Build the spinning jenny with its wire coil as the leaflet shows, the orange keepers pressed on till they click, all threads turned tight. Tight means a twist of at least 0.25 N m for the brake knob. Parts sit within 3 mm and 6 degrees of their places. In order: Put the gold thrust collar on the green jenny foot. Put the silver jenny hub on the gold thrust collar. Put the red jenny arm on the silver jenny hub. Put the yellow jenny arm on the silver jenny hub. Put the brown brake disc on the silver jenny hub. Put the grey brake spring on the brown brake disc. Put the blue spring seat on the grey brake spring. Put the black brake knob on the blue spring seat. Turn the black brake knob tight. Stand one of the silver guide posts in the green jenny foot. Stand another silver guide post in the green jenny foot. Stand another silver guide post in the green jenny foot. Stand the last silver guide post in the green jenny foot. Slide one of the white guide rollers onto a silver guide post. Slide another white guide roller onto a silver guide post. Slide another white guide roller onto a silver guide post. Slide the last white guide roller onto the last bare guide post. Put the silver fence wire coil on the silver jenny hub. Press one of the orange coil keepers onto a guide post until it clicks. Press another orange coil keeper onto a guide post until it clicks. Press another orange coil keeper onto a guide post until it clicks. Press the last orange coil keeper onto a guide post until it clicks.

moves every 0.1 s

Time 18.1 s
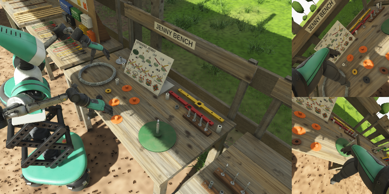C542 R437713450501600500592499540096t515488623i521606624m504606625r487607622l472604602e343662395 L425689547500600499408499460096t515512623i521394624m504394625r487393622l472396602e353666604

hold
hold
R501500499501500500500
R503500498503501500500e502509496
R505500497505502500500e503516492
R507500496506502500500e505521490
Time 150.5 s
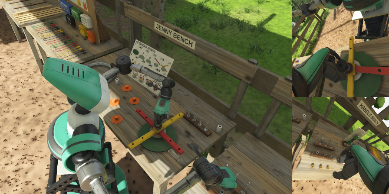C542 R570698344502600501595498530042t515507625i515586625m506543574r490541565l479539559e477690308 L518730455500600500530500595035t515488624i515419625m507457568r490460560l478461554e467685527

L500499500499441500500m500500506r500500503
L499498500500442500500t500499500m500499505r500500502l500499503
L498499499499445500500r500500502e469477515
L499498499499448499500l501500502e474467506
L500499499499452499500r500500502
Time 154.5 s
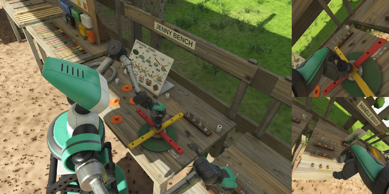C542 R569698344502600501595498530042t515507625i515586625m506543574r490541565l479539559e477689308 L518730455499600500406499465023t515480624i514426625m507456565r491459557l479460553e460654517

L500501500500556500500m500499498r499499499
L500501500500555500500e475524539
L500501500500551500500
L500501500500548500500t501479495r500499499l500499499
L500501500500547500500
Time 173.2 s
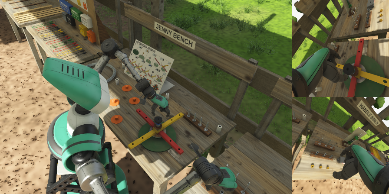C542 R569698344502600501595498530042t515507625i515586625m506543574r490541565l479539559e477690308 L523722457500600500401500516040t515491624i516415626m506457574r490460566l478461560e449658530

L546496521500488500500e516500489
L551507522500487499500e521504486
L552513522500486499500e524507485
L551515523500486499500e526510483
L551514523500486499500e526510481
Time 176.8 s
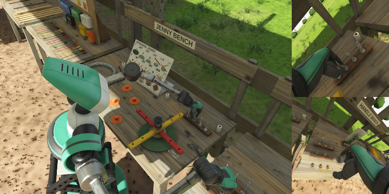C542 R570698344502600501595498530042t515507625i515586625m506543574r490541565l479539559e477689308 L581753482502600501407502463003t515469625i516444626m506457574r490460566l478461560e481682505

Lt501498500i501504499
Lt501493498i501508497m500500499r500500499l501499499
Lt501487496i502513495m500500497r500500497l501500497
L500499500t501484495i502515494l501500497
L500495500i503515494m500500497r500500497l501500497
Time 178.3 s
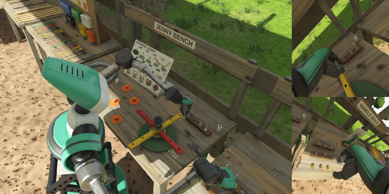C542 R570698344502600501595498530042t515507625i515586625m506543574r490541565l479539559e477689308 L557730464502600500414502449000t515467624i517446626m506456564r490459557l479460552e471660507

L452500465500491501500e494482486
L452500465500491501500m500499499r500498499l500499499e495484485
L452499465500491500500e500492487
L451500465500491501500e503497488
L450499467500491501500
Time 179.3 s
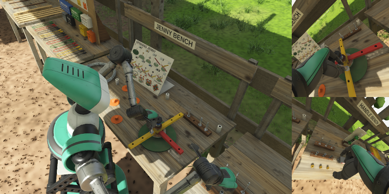C542 R570698344502600501595498530042t515507625i515586625m506543574r490541565l479539559e477690308 L506726438502600501434502425001t515466624i517446626m506455562r490457556l478458551e467648495

L462507498500494501500
L480518499500497501500
L493517499
hold
hold
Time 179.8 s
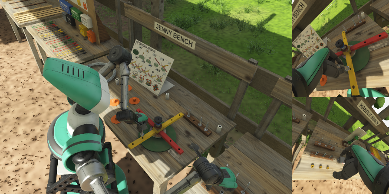C542 R570698344502600501595498530042t515507625i515586625m506543574r490541565l479539559e477690308 L495731437502600501438502421001t515466624i517446626m506455562r490457556l478458551e467648492

hold
hold
hold
L502506502501499501500
L503511503502499501500
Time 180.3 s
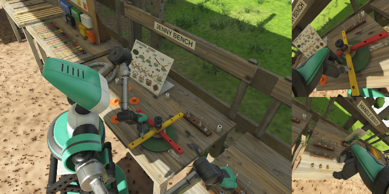C542 R570698344502600501595498530042t515507625i515586625m506543574r490541565l479539559e477690308 L496733438500600502439502421001t515466624i517446626m506455562r490457556l478458551e467648492

L503509502502500501500t504485495
hold
hold
hold
hold
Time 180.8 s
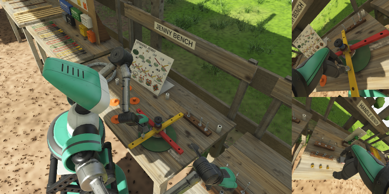C542 R570698344502600501595498530042t515507625i515586625m506543574r490541565l479539559e477690308 L496734438500600503439503421001t517466624i517446626m506455562r490457556l478458551e469649491

L499502500
L498504500501500500500
L498506501
L499505501
L500506500
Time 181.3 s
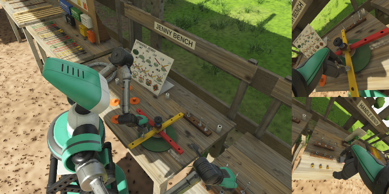C542 R570698344502600501595498530042t515507625i515586625m506543574r490541565l479539559e477690308 L496736438500600504439503421001t517466624i517446626m506455562r490457556l478458551e469650490

L500508500t501486495
L500509500
L500508500
hold
hold
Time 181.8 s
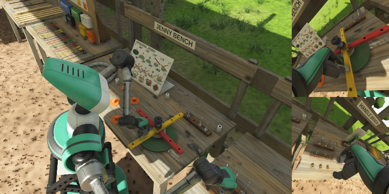C542 R570698344502600501595498530042t515507625i515586625m506543574r490541565l479539559e477690308 L496740438500600504439503421001t516467624i517446626m506455562r490457556l478458551e471651489

L499500500
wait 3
Lt501489497i501513495
L500499500t500496499i500504499
Lt500501500i500499500
Lt500501500i501499500
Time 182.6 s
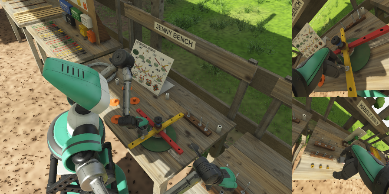C542 R570698344502600501595498530042t515507625i515586625m506543574r490541565l479539559e477690308 L496740438500600504439503421003t516468624i517445627m506455562r490457556l478458551e471651489

L500498500t500502500i500499500
L500495500t500502500i500498500
L500484500t500505500i499493499m500500502r500501501l500501501
L502474499t500510500i499486499r500503503l501503503
L514473490500503500500t500513500i499484499m500501507r500502506l500501504e494492498
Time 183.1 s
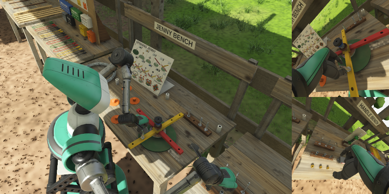C542 R570698344502600501595498530042t515507625i515586625m506543574r490541565l479539559e477690308 L496736438500600504439503421009t516472624i517440626m506455563r490458557l478459551e469649491

L528482483500505500500t499509500i499489500m500502508r500501504l500501503e501498490
L543494485500507500500t499503500m500501508r500500503l500500505e507506490
L551504495500508500500t499499500r500500502e510512498
L554506510499509500500m500500503r500500502l501500504e508513509
L553504522499509499500r500500502e505511518
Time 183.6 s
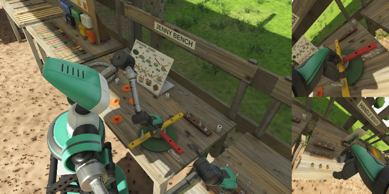C542 R570698344502600501595498530042t515507625i515586625m506543574r490541565l479539559e477690308 L517731434499600504430503429024t515481624i516426626m506456573r490460563l478461558e472652489

L552502529499509499500r500500502e503511521
L551502530499509499500r500500502e503511519
L552503529499509499500r500500502e505515518
L552502528500508499500e508523520
L552503529500508499500
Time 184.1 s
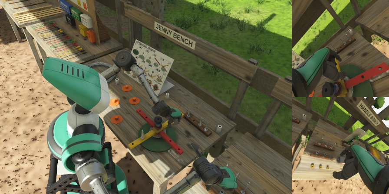C542 R570698344502600501595498530042t515507625i515586625m506543574r490541565l479539559e477690308 L543732447500600503420502440024t515481624i516426626m506457574r490460566l479461559e474660498

L551503530499508499500
L551503530499509499500
L551502529500509499500
L552502528500508499500e511521495
L552503528499508499500e512522490
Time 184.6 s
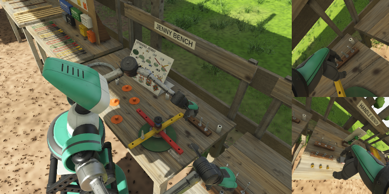C542 R569698344502600501595498530042t515507625i515586625m506543574r490541565l479539559e477690308 L569734462500600502412501453024t515481624i516426626m506457574r490460566l479461559e479671501

L551506528499508499500e513525485
L547509526500508498500
L532516517500505498500
L516522509500503499500
L505517502
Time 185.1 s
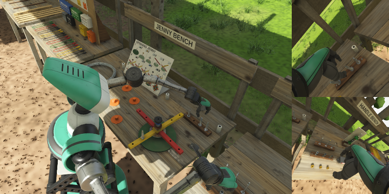C542 R570698344502600501595498530042t515507625i515586625m506543574r490541565l479539559e477690308 L588740472501600501407501462024t515481624i515426626m506457574r490460566l479461559e485684493

hold
hold
hold
L500500500
L500505500t500495500i499506500
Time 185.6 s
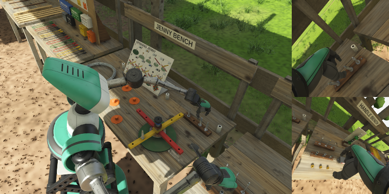C542 R570698344502600501595498530042t515507625i515586625m506543574r490541565l479539559e477690308 L588742472502600501407502463024t515481624i515426626m506457574r490460566l479461559e485685493

L500513500
L499520500t500495500i500506500
L499523499t500496500i500507500
L500521500t500496500i500507500
L500516500t500496500i500507500
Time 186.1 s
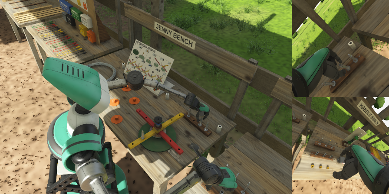C542 R570698344502600501595498530042t515507625i515586625m506543574r490541565l479539559e477690308 L588751472501600501407502463012t515474624i515436626m506457574r490460566l479461559e485689493

L500509500t500496500i501507500
L499504500t500495500i501507500
Lt500495500i501507500
Lt500495500i501507499
Lt500499500i501504499
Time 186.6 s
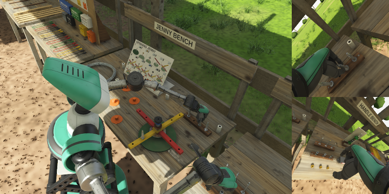C542 R570698344502600501595498530042t515507625i515586625m506543574r490541565l479539559e477690308 L588753472502600501407502463003t515468625i516444627m506457574r490460566l479461559e485690493

Lt500494498i501508497m500500499r500500499
Lt501488496i502513495m500500497r500500497l500500497
Lt502484495i503516494
L500499500m500500497r500500497
L500497500m500500497r500500497l501499498
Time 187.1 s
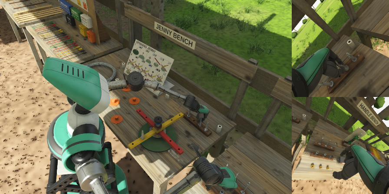C542 R570698344502600501595498530042t515507625i515586625m506543574r490541565l479539559e477690308 L588753472502600501407502463001t515467624i518446626m506457571r490460563l479461557e485690493

L499489499m500500497r500500497l501499498
L498477499t502485495m500500497r500500497l501499498e498485502
L490470493m500500497r500500497l500500498
L477470482
L465475473m500500497r500499498l500500498
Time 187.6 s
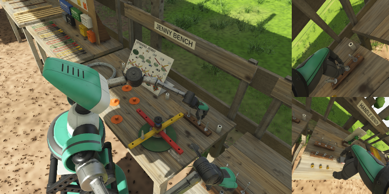C542 R570698344502600501595498530042t515507625i515586625m506543574r490541565l479539559e477690308 L584744469502600501407502463000t515467624i519446626m506456567r491460559l479460553e484682496

L459479469e487468515
L457483467499499500500
L456484467t504486496m500499498r499499499l500499499
L456484467
L456484466e490477499
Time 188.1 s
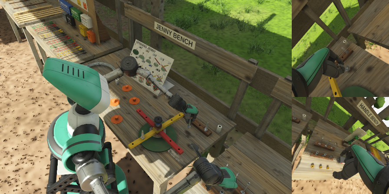C542 R570698344502600501595498530042t515507625i515586625m506543574r490541565l479539559e477690308 L563735453503600500408503462001t516467624i519446626m506456563r490459557l479459552e478669502

L456484466r500499499
L456484466
L456485466
L457488466e494483489
L465497472
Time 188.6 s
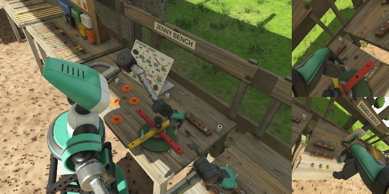C542 R570698344502600501595498530042t515507625i515586625m506543574r490541565l479539559e477690308 L541727436503600500408502462001t516467624i519446626m506455563r490458556l478458551e474660499

L479511483
L491517493
L498512499t504485495r500499499l500500499
L500503500
hold
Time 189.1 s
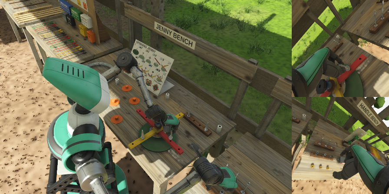C542 R570698344502600501595498530042t515507625i515586625m506543574r490541565l479539559e477690308 L536732432502600500408502462001t517467624i519446626m506455563r490457556l478458551e475660496

hold
hold
hold
L501505501502500500500
L502509502504500500500
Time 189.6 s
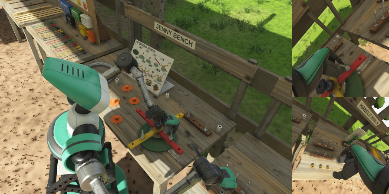C542 R570698344502600501595498530042t515507625i515586625m506543574r490541565l479539559e477690308 L536733432502600502408502462001t518467624i519446626m506455563r490457555l478458550e475660496

L502508502504500500500
hold
hold
hold
L499502500
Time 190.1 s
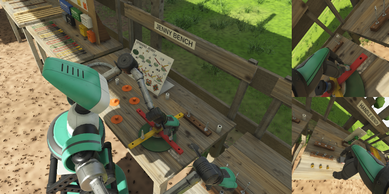C542 R570698344502600501595498530042t515507625i515586625m506543574r490541565l479539559e477690308 L536735432502600505408503462001t518467624i519446626m506455563r490457555l478458550e476661494

L499505500
L499508500
L499509500
L499510500
L500510500
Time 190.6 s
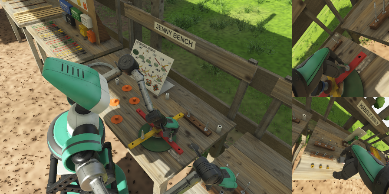C542 R570698344502600501595498530042t515507625i515586625m506543574r490541565l479539559e477690308 L536739432502600505408503462001t518467624i519446626m506455563r490457555l478458550e477662494

L500506500
Le499498499
hold
hold
hold
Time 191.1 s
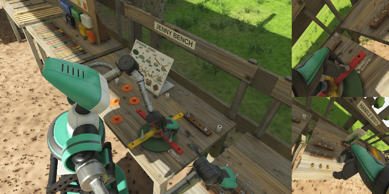C542 R570698344502600501595498530042t515507625i515586625m506543574r490541565l479539559e477690308 L536740432502600505408503462001t518467624i519446626m506455563r490457555l478458550e477662494

Lt501493498i500508497
L500499500t500499500i500501500
Lt500501500i500499500
L500499500t500502500i500499500
L500498500t500502500i500498500
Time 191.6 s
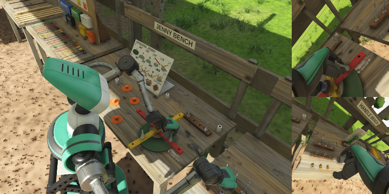C542 R570698344502600501595498530042t515507625i515586625m506543574r490541565l479539559e477690308 L536740432502600505408503462004t518469624i519443627m506455563r490457555l478458550e477662493

L500495500t500503500i500498500
L500485500t499508500i499489499m500501504r500502504l500501503
L500473501t499512500i498485499m500501507r500501503
L504462508t498511500i497486499m500501508r500502507l501502506
L509459516t499506500m500500506r500501504l501501503e488487514
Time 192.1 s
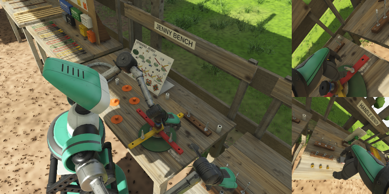C542 R570698344502600501595498530042t515507625i515586625m506543574r490541565l479539559e477690308 L537728434502600505408504462024t516481625i516428626m506457570r490459561l478460555e475659496

L517474529499500500500t499500500m500500504e489493520
L524491540m500500503r500500502l500500502e492502525
L529506546499501501500e495510527
L529509547r500500502e496512525
L528511547499500500500r500500502l500500502e497513522
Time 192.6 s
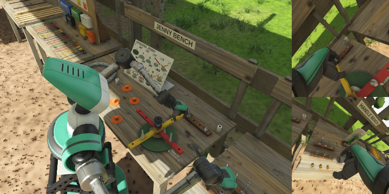C542 R570698344502600501595498530042t515507625i515586625m506543574r490541565l479539559e477690308 L550726454501600503407502463023t515480625i515426626m506457574r490460564l478461558e471661507

L528510546r500500502e498515520
L528510546e498514517
L528511546e498514515
L528510546499500499500e499514513
L528512546l501500500e502517510
